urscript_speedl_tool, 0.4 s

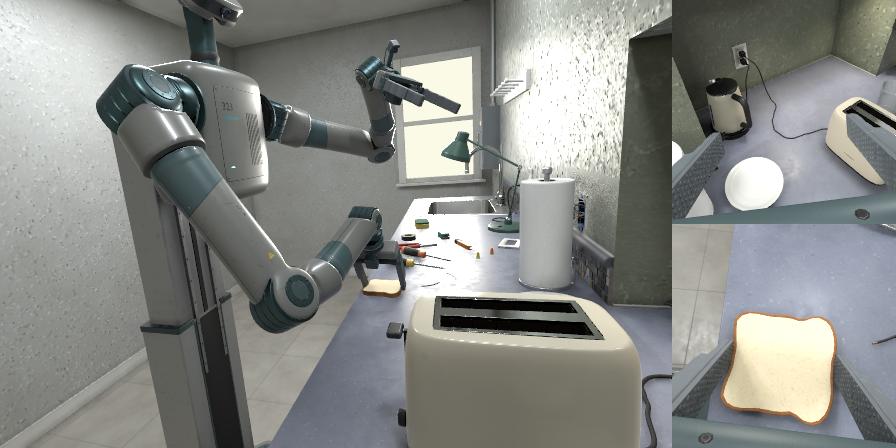R 106 403 1015, 20 85 48, 93 0 -37, 104. L 248 -82 895, 51 45 -73, -77 -13 -62, 128. Camera 1336, -2 20 98, 100 9 0

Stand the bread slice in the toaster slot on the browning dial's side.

speedl(in_tool([-0.154, -0.062, -0.092, 0.20, 0.00, -0.30]), a=5) # right
rq_move(48) # right
speedl(in_tool([0.000, 0.001, 0.001, 0.00, 0.00, 0.00]), a=5) # left
rq_move(0) # left
